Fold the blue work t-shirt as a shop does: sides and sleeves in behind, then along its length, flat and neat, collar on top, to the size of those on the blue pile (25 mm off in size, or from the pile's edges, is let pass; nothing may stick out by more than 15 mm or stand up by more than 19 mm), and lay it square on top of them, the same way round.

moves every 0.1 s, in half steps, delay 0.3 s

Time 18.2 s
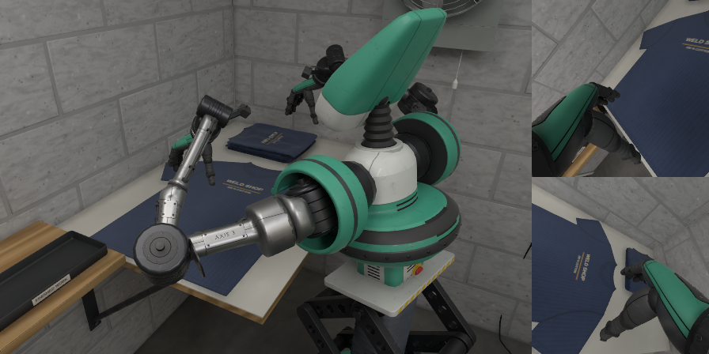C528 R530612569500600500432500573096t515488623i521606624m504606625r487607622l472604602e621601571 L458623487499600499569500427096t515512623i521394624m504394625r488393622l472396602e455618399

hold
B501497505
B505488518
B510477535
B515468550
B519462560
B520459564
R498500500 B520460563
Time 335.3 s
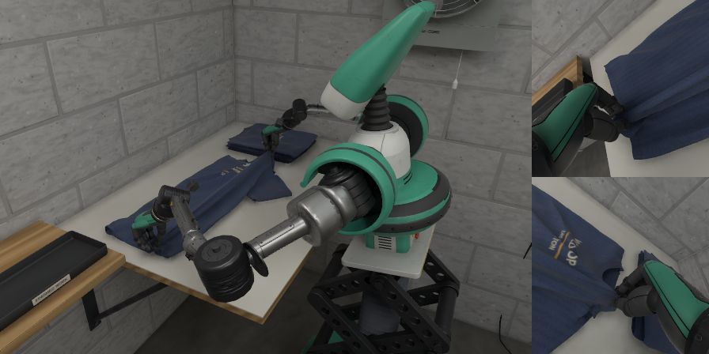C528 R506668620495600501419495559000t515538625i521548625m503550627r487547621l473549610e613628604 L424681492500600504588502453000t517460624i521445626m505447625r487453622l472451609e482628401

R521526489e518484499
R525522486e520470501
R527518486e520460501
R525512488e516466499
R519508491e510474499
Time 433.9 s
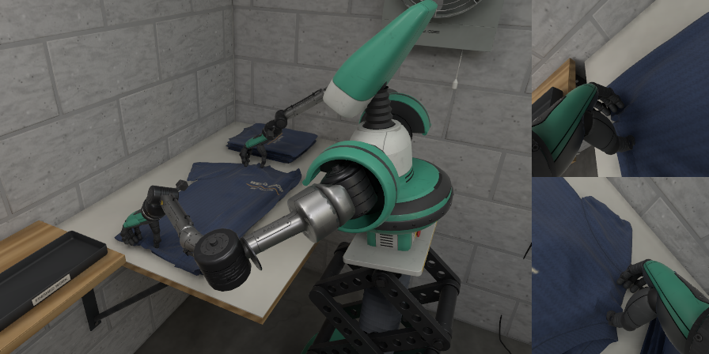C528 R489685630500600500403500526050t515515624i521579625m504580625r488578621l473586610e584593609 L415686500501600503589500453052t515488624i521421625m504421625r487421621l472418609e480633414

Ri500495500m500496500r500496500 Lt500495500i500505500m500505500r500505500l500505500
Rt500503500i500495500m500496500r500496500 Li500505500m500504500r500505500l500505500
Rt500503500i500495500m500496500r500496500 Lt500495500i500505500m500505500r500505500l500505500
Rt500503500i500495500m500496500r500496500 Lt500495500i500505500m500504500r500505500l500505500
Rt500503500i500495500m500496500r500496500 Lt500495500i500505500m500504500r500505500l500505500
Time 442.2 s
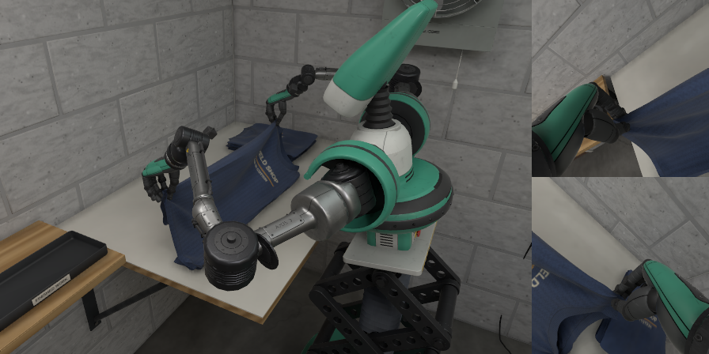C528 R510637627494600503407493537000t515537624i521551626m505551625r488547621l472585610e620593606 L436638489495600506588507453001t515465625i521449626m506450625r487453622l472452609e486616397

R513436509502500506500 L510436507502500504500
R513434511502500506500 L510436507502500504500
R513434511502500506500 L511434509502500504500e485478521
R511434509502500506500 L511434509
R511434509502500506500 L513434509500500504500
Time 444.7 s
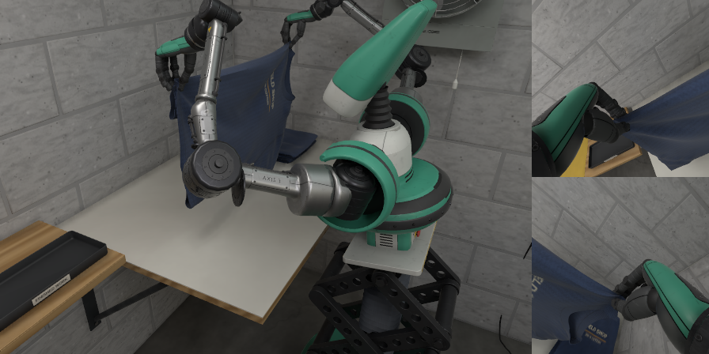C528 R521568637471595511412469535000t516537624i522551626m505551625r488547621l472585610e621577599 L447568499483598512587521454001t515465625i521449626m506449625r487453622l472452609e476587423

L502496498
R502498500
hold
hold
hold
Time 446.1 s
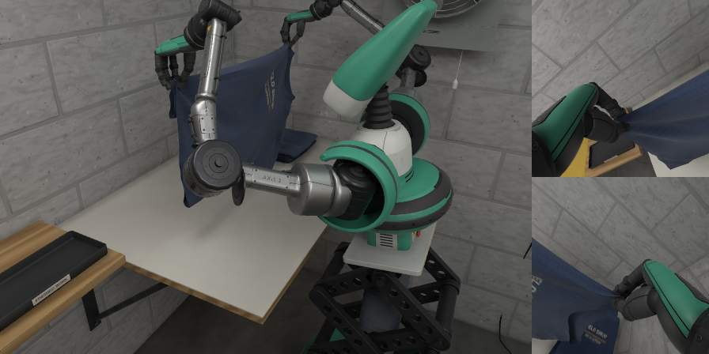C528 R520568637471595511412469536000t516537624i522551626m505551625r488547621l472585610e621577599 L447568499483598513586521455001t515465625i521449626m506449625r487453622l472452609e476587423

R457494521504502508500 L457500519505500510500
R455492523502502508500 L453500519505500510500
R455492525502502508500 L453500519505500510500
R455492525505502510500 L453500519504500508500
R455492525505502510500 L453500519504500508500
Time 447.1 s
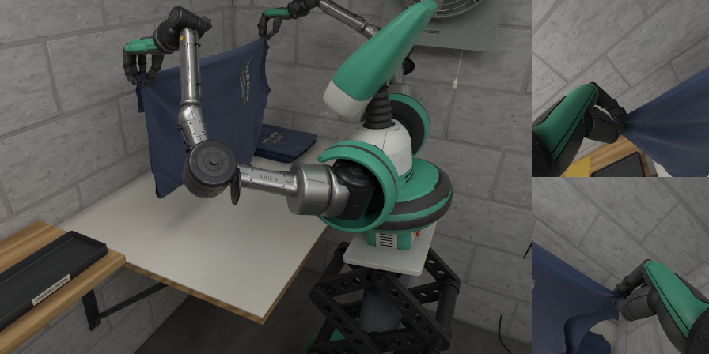C528 R498564649460590518418456537000t515537624i522552626m505551625r488547621l472585610e606568599 L423568509470593520582536456001t515465625i521449626m506449625r487453622l472452609e474590429

R459492523504502508500 L457498517505498510500
R465492520502502506500 L461498514504498508500
R471494516502502506500 L469500512504500508500
R481494511502502506500 L478500507
R490496507 L488500503
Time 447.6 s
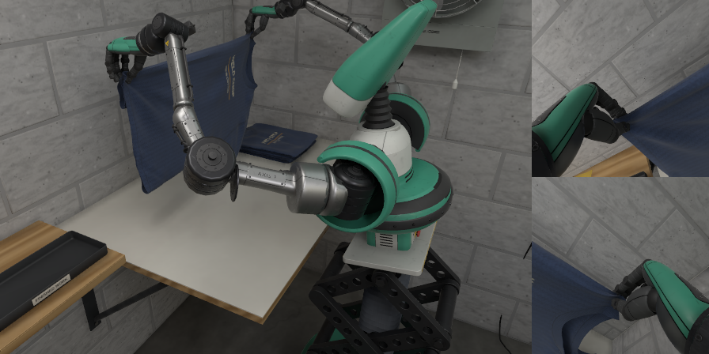C528 R486562655455587522422450537000t516538624i522552626m505551625r488547621l472585610e595566598 L411568515463590523579544458000t515464625i521449626m506449625r487453622l472452609e473591433

R500500500 L500500498
R506506496 L506504494500500500500
R513512491500500498500 L511510487498500498500
R517518485498500494500 L515518483498500496500
R521522481498500494500 L519524479498500494500
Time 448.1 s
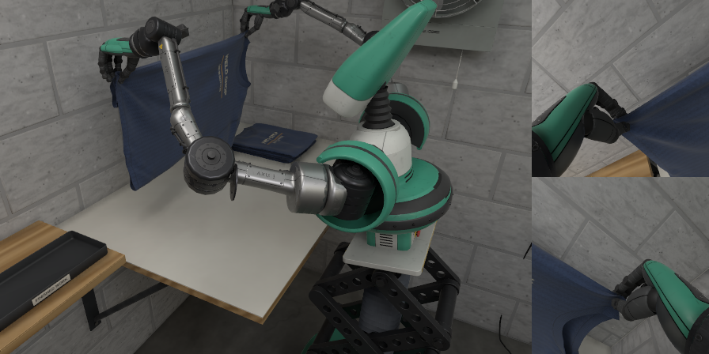C528 R482562657453585523423447537000t516538624i522552626m505551625r488547621l472585610e590567598 L407569516461589525578546458000t515464625i521449626m506449625r487453622l472452609e473592434

R525526476498500494500 L523528477498500492500
R527530476496498494500 L524528474496500492500
R529532476496498492500 L526532472496500492500
R529532476498498492500 L526532472496500492500
R528532474498498492500 L526532472495500490500
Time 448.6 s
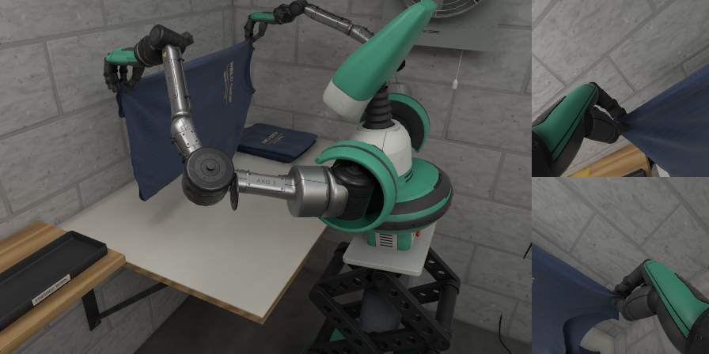C528 R486568652456587521421451538000t516538624i522552626m505551625r488547621l472585610e597567599 L411575512464591523580542457000t515464625i521449626m506449625r487453622l472452609e473595429

R528532474496500492500 L524532474495500490500
R526532474496500492500 L524532474496500492500e508506467
R526534474496498492500 L526534474496500492500
R528534474496498492500 L526532472496500492500
R529532476496498492500 L526534474495500490500
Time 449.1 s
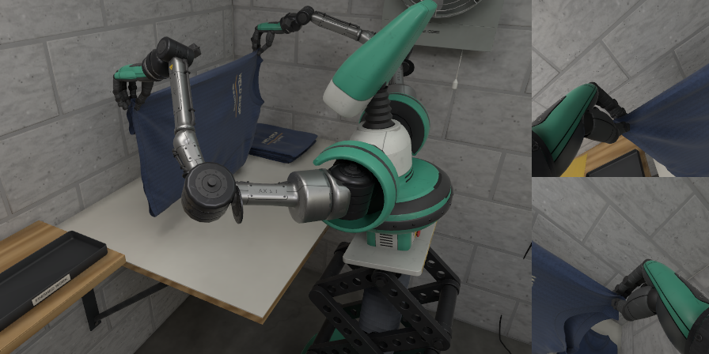C528 R494577646461590518418457538000t516537624i522552626m505551625r488547621l472585610e606570600 L418584505471594519583535456000t515465625i521449626m506449625r487453622l472452609e474599422

R527532476498500492500 L524534474495500490500
R525532476498500492500 L524532474495500490500
R527534476496498492500 L524532474496500492500
R527532476496498492500 L526534474496500492500
R527532476498498492500e522520501 L526534474495500490500
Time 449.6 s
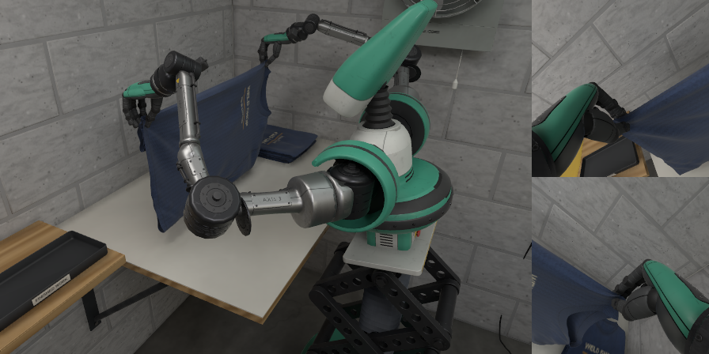C528 R500586639467593515415464539000t516537624i522552626m505551625r488547621l472585610e614575601 L425593498477596516585528455001t515465625i521449626m506449625r487453622l472452609e476602413

R526532474498498492500 L524532474495500490500
R527534476498500492500 L524532474496500492500
R527532476496500492500 L525534476496500492500
R527532476 L525534476496500492500
R527532476498498494500 L527532476496500492500
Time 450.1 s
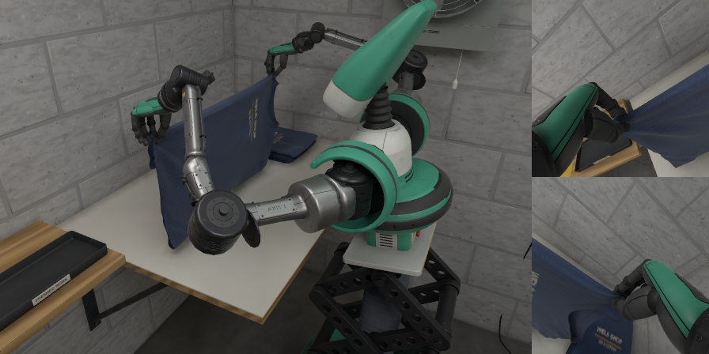C528 R507595633473595512413470538000t516537624i522551626m505551625r488547621l472585610e620581601 L432602492484598512587520454000t515465625i521449626m506449625r487453622l472452609e479605406

R527532476498498492500 L525532476496500492500
R525532478498498492500 L525534476496500492500
R525534478498500492500 L525534476496500492500
R525532476498500492500 L525534476496500492500
R523532477498498494500 L525534476496500492500
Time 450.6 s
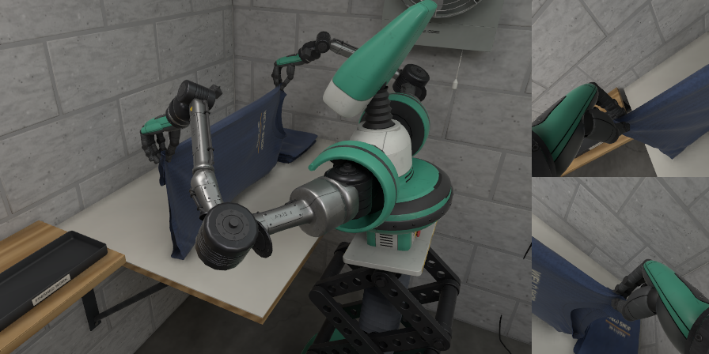C528 R514605627478597510411476538000t515537624i522551626m505551625r488547621l472585610e625594604 L439611486490599509588513454000t515465625i521449626m506449625r487453622l472452609e484607398

R523530479498498494500 L523532479496500492500
R523528483498498494500 L521528481496500492500
R519524485500500494500 L517524483498500494500
R515518487500500494500 L513520485498500496500
R511512491 L511514489498500496500
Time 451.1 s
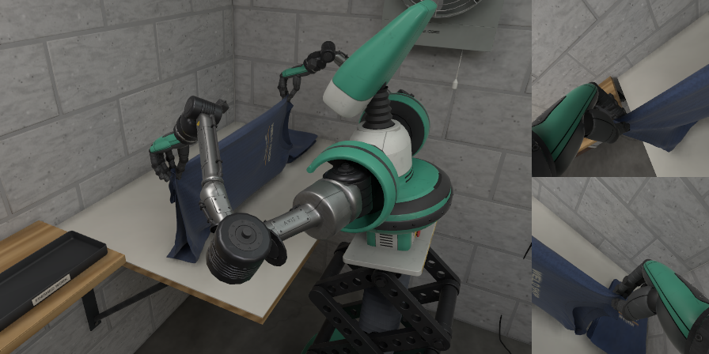C528 R520614621482598507410481538000t515537624i522551626m505551625r488547621l472585610e621616606 L445620480496600505588506454000t515465625i521449626m506449625r487453622l472452609e489608391

R508508496 L508508494
hold
L500500498
hold
hold
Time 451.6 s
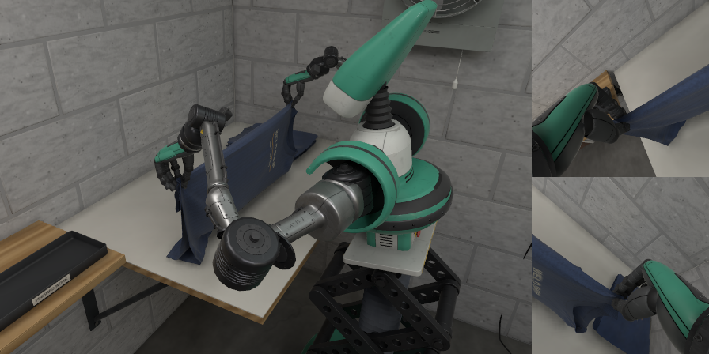C528 R524618618485599506409484538000t515537624i522552626m505551625r488547621l472585610e620625605 L448624477499600504589502454000t515465625i521449626m506449625r487453622l472452609e493608388

hold
hold
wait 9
R498494502 L498494500
R494488504 L492488502500500502500
R488478507500500502500 L486478505502500504500
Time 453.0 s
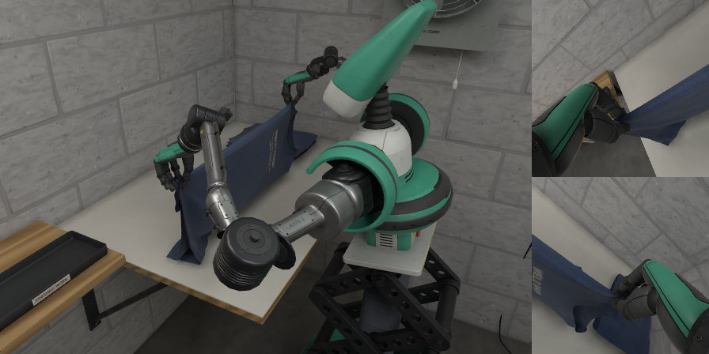C528 R524618618485599506409484538000t515537624i522552626m505551625r488547621l472585610e620625605 L448624477500600504589502454000t515465625i521449626m506449625r487453622l472452609e493608388

R481468511500500504500 L481468509502500506500
R475460518502500506500 L475458512504500508500e483492519
R473454522502502508500 L469452514504500508500e479490523
R472448526502502508500e525364478 L465448516505500510500
R468446528502502508500e507378476 L463448518505500510500
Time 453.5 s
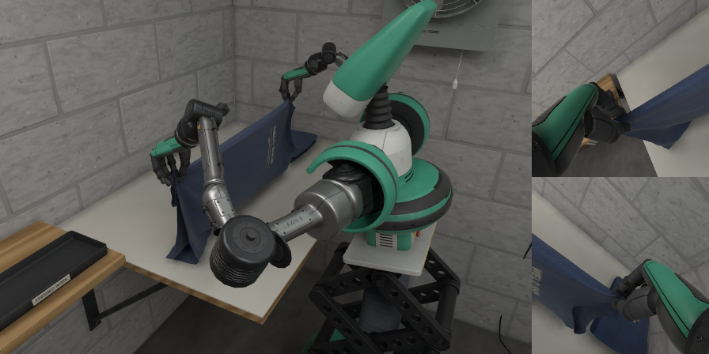C528 R521614620484599507409483538000t515537624i522552626m505551625r488547621l472585610e621616606 L446620479497600505588505454000t515465625i521449626m506449625r487453622l472452609e491608390

R462446528503502510500e489404479 L461446520505500510500
R460448529503502510500e477426483 L459448523505500512500
R458450531505502510500e469444490 L459450525505500512500
R458450529505500510500 L459450525507500512500
R460452529505500510500 L457452525507500512500
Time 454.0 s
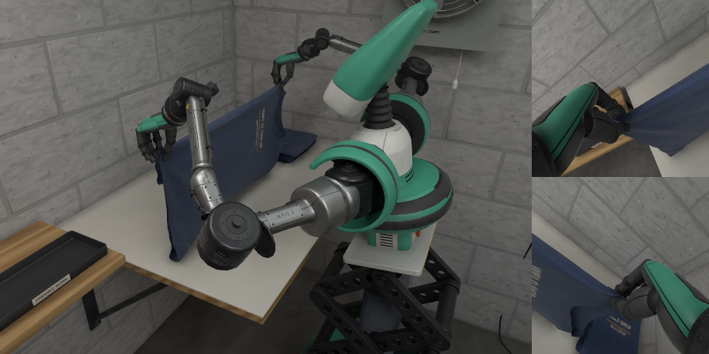C528 R512600626478597509411476538000t516537624i522552626m505551625r488547621l472585610e624585601 L436607484490599509588514454000t515465625i521449626m506449625r487453622l472452609e484606398

R460454531505502510500 L457454525505500512500
R458454533505502510500 L457456525505500512500
R458456533505502512500 L458458527507500514500
R456460533507502514500 L456460527507500514500
R456460535507502516500 L456460529507500516500
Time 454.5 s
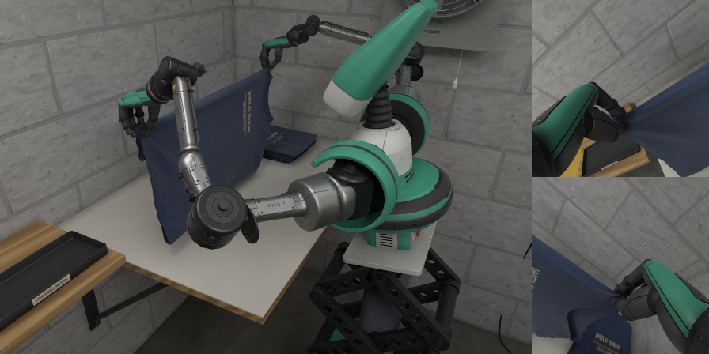C528 R500587633471595513413469538000t516538624i522552626m505551625r488547621l472585610e615572599 L424594491480597514586524455000t515464625i521449626m506449625r487453622l472452609e478603408

R456462537507504516500 L454462529509500515500
R456462537507504516500 L454464531509498515500
R454464535507504516500 L452464531507498516500
R452466537509504515500 L452464533507500516500
R452466539509504515500 L452466533507500516500
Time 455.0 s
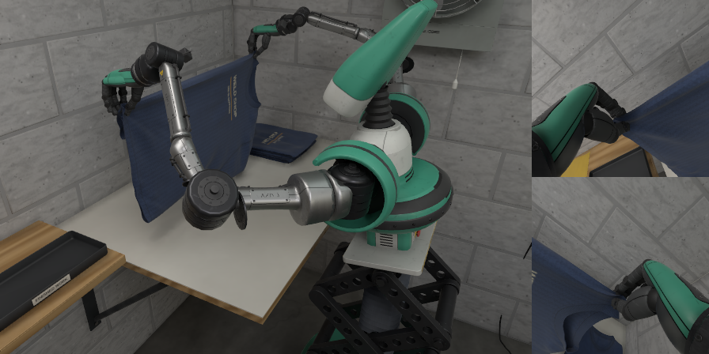C528 R488577642461590518418457538000t516538624i522552626m505551625r488547621l472585610e604567598 L412583499469593520582537456001t516464625i521449626m506449625r487453622l472452609e475600418

R452468539507504516500 L452470533507498516500
R454470539507502514500 L454472533507498516500
R456474537507502514500 L456474533507500514500e500486532
R462478532507504512500 L462478526507500512500
R470482526507504510500 L469482522507500510500
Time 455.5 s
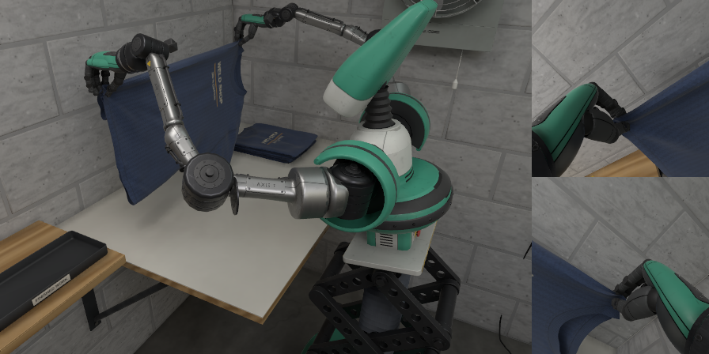C528 R475568652451583525425445537000t515538624i522552626m505551625r488547621l472585610e590566598 L399574509458587526577549459000t516464625i521449626m506449625r487453622l472452609e472597429

R479484519504502508500 L479488513504500508500
R489490513502502506500 L486492507502498506500
R498498506 L494498500
R506506502500500500500 L502506496500500500500
R514514497500500498500 L509516491498500498500
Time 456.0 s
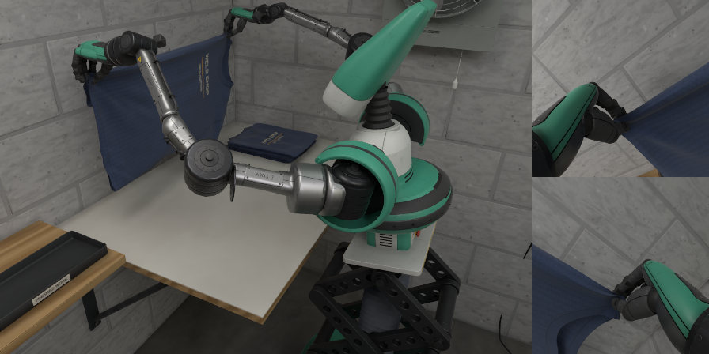C528 R465563659445578529431437536000t515538623i522552626m505551625r488547621l472585610e577568597 L390569517451582530572557461000t515464625i521449626m506449625r487453622l472452609e472594438

R518522493498500496500 L515522487498500496500
R523528491498498494500 L519528485498500494500
R525532488496498492500 L521532483496500492500
R529532486496498492500 L523534483496500492500
R529534484496498492500 L525534480496500492500
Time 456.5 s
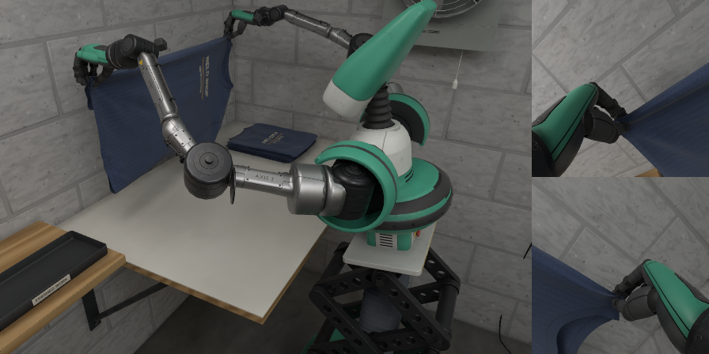C528 R466565659445578529431438536000t515538623i522552626m505551625r488547621l472585610e580568597 L391572516451582529573557461000t515464625i521449626m506449625r487453622l472452609e472596436

R531534484496498492500 L527534478496500492500
R531532484495498490500 L527534478495500490500
R531530484495498490500e532496500 L527532478495500490500
R531530484496498492500 L529532478495500490500
R533530482496498492500 L529530476496500492500
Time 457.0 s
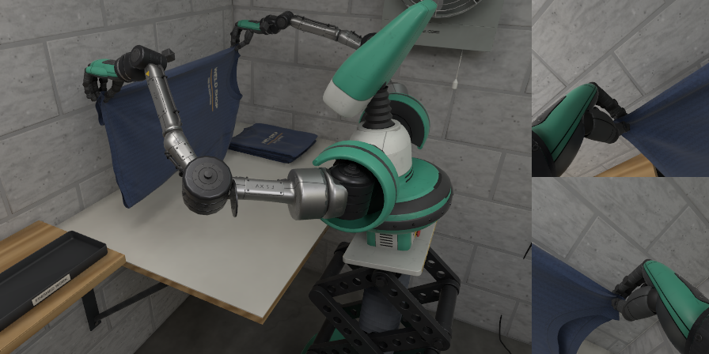C528 R473575654450583525426444537000t515538624i522552626m505551625r488547621l472585610e590568599 L397581512457586526576551460000t515464625i521449626m506449625r487453622l472452609e472600429

R535530482495498490500 L529530476496500492500
R533528480495498490500 L531528476495500490500
R533528480496498492500 L531528476495500490500
R535528480496498492500 L530526474495500490500e510502467
R535526480495498490500 L533526476495500490500
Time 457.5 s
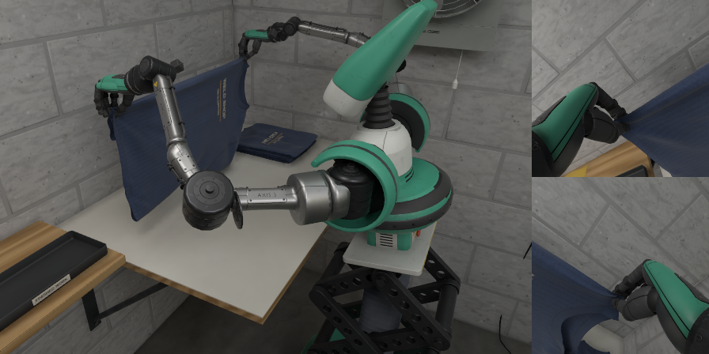C528 R481583649456587521421451537000t515538624i522552626m505551625r488547621l472585610e599569600 L405589506463590523580543458000t515464625i521449626m506449625r487453622l472452609e473604421

R535524480495498490500 L532524474496500492500
R535522478495498490500 L530524474496500492500
R535522478495500490500 L532524474495500490500
R537520478495500490500 L534524474493500490500
R539520476495500490500 L536520472493500488500
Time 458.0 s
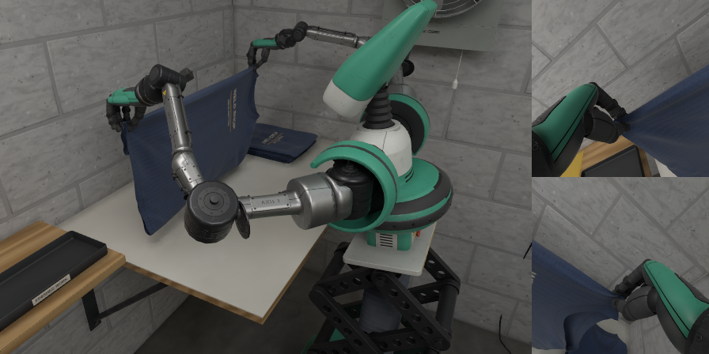C528 R490590643462591517417459537000t515538624i522552626m505551625r488547621l472585610e607571600 L414597501470593520583536456000t515464625i521449626m506449625r487453622l472452609e476605413

R540518473495500488500 L538518470493500488500
R542516473495500488500 L540518467495500488500
R542516471495500488500 L540518467495500488500
R542516469495500488500 L540516465493500488500
R542516471495500488500 L540516467493500488500
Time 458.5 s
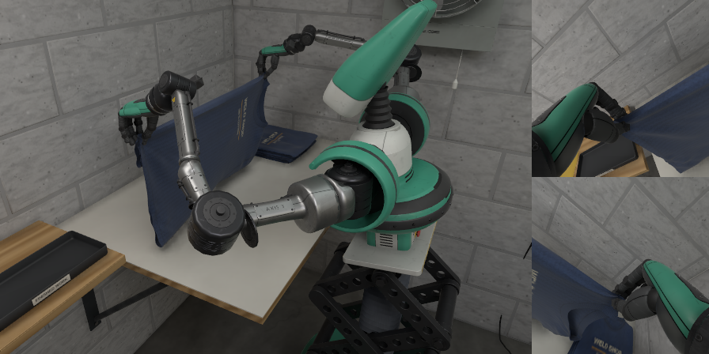C528 R499596636470595513414467538000t515538624i522552626m505551625r488547621l472585610e615575600 L423603494478596515585526455000t515464625i521449626m506449625r487453622l472452609e479607407

R540518473495500488500 L538520470493500488500
R536518474495500488500 L536520472493500488500
R535520478495500490500 L532520474495500490500
R533522480496500492500e516530503 L531522476496500492500
R531524480498500492500e516540505 L529526478496500492500
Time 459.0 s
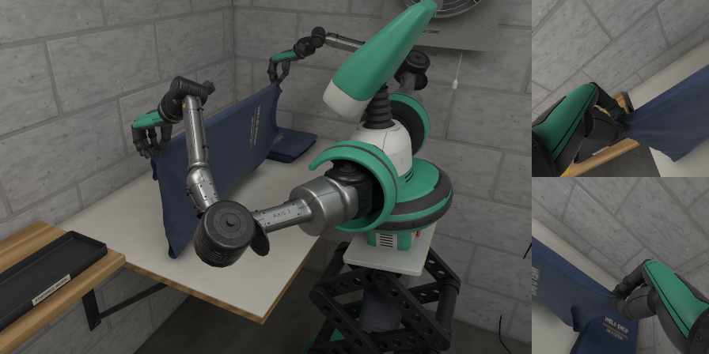C528 R511601628479597509411477540000t515538624i522552626m505551625r488547621l472585610e623582601 L434608486488599510587516454000t515464625i521449626m506449625r487453622l472452609e483607399

R529524482e509560511 L527526478496500492500
R525526482498498496500e508554507 L525528478496500492500
R523526485498498496500 L523528483496500492500
R523528485 L521530483496500492500
R523528487500500496500 L521528483496500494500
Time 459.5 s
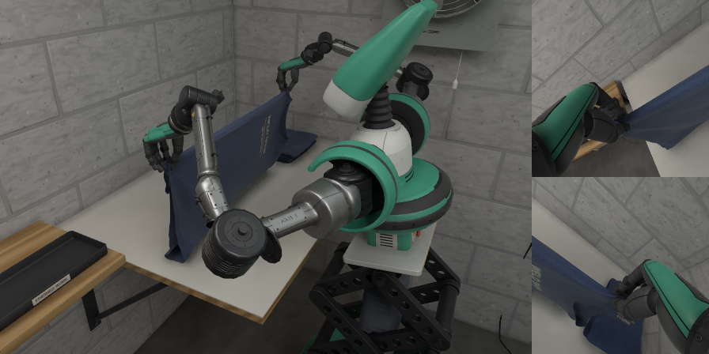C528 R519607623485599507410484540000t515538624i522552626m505551625r488547621l472585610e627594603 L442614480495600507588508454000t515464625i521449626m506449625r487453622l472452609e488608393

R521528489498502496500 L519528485498500494500
R517524491 L515526487498500494500
R514518495500500498500 L509520491
R508512498 L506512494498500496500
R504506500 L504506496
